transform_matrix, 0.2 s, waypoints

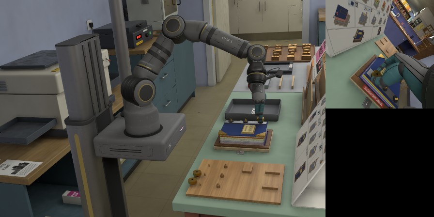R 499 -7 73, 0 0 -100, 6 -100 0, 9, tips 14 23 104, 13 54 105, 6 36 57. Base. Camera 635 -1274 588, -34 88 -34, 94 32 -10
matrix: 0.998 0.064 0.003 0.499 0.064 -0.998 0.002 -0.007 0.003 -0.002 -1.000 0.073; gripper: 0.009; thumb: 0.014 0.023 0.104; index: 0.013 0.054 0.105; middle: 0.006 0.036 0.057
base: 0.000 0.000 0.000

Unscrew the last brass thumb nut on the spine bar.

matrix: 0.759 0.652 -0.003 0.498 0.652 -0.759 -0.001 -0.006 -0.003 -0.001 -1.000 0.073; gripper: 0.000; thumb: 0.014 0.035 0.101; index: 0.014 0.044 0.102; middle: 0.006 0.036 0.056
